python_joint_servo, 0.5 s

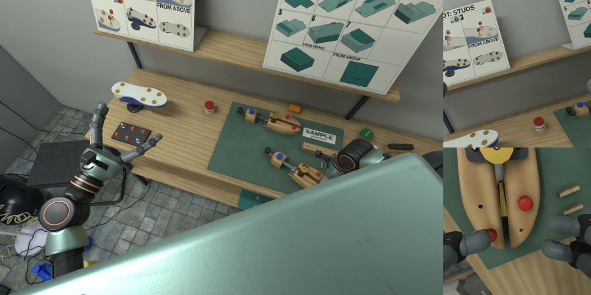R joints -40 56 104 40 -56 74, 253 -489 97, 8 -10 -99, 55 -82 13, 43, tips 0 -30 130, 12 32 133, -12 28 130. L joints -21 8 124 92 -40 -5, 467 97 428, 71 -70 10, -65 -70 -31, 126, tips 0 75 145, 12 -74 147, -12 -74 147. Torso joints 920. Base. Camera 113 -23 863, 44 -15 -88, -33 -95 0
right.servo_j([-0.695, 0.969, 1.810, 0.693, -0.975, 1.285])
right.gripper.move(0.043)
right.move_thumb(0.000, -0.030, 0.130)
right.move_index(0.012, 0.032, 0.133)
right.move_middle(-0.012, 0.028, 0.130)
left.servo_j([-0.358, 0.148, 2.159, 1.610, -0.696, -0.090])
left.gripper.move(0.126)
left.move_thumb(0.000, 0.075, 0.145)
left.move_index(0.012, -0.074, 0.147)
left.move_middle(-0.012, -0.074, 0.147)
torso.move(0.920)
base.move(0.000, 0.000, 0.000)

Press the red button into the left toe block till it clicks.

right.servo_j([-0.822, 1.067, 1.959, 0.452, -0.947, 1.586])
right.gripper.move(0.044)
right.move_thumb(0.000, -0.031, 0.129)
right.move_index(0.012, 0.030, 0.130)
right.move_middle(-0.012, 0.030, 0.130)
